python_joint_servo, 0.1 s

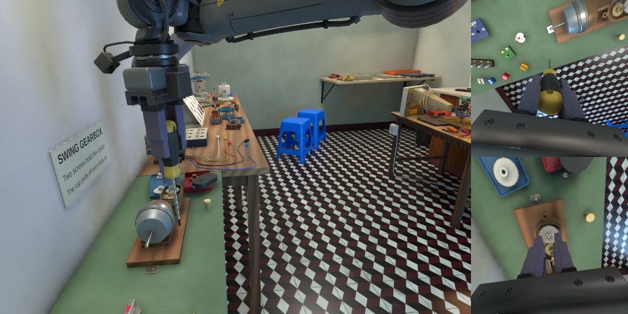R joints 32 8 -83 69 -57 -50 39, 298 15 104, 0 0 -100, -100 -4 0, 18. L joints -26 25 -25 128 67 -101 120, 230 266 270, -1 0 -100, -46 -89 0, 30. Torso joints 728. Base. Camera 120 704 409, 1 -94 -35, -100 1 -4
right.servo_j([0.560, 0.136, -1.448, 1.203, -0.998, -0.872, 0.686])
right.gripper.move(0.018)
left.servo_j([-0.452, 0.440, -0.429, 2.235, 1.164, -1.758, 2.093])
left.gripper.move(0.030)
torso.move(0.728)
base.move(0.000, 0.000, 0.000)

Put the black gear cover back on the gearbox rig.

right.servo_j([0.533, 0.199, -1.389, 1.333, -1.093, -0.932, 0.808])
right.gripper.move(0.058)
left.servo_j([-0.453, 0.442, -0.431, 2.236, 1.163, -1.758, 2.096])
left.gripper.move(0.000)
